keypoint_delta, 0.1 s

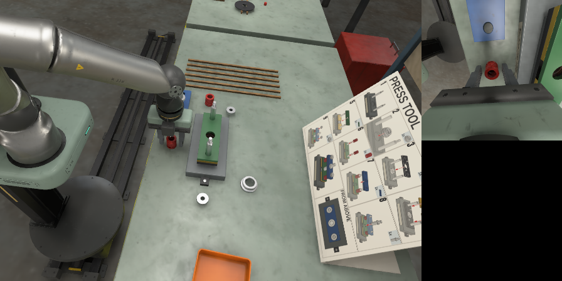R -57 629 475, 0 100 0, 100 0 -9, 46. Base. Camera 649, 7 79 61, 100 -9 0

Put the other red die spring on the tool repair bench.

R500499500 B500500500
